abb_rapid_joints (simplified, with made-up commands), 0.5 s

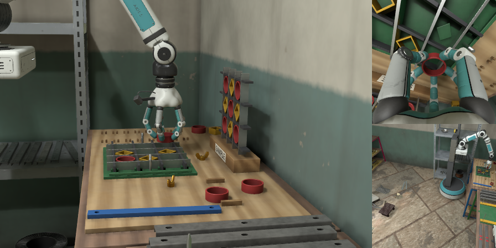R joints 11 47 101 1 31 -75, 585 -95 77, 1 1 -100, 45 89 1, 49, tips 0 -32 146, 30 -10 146, 19 26 146, -19 26 145, -31 -10 145. Torso joints 791. Base. Camera 400 -1490 414, 17 96 -21, 98 -17 1
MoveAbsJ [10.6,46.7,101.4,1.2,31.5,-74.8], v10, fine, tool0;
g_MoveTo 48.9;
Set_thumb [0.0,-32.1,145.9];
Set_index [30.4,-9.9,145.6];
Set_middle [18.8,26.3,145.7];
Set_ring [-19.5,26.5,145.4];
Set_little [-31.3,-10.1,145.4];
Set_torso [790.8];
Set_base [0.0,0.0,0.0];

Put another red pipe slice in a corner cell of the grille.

MoveAbsJ [11.2,47.2,101.5,0.8,31.0,-75.0], v20, fine, tool0;
g_MoveTo 34.2;
Set_thumb [0.0,-22.2,142.3];
Set_index [16.9,-5.2,140.3];
Set_middle [10.8,14.3,140.7];
Set_ring [-12.5,15.5,140.4];
Set_little [-17.5,-5.5,139.9];
Set_base [0.0,-0.1,0.0];
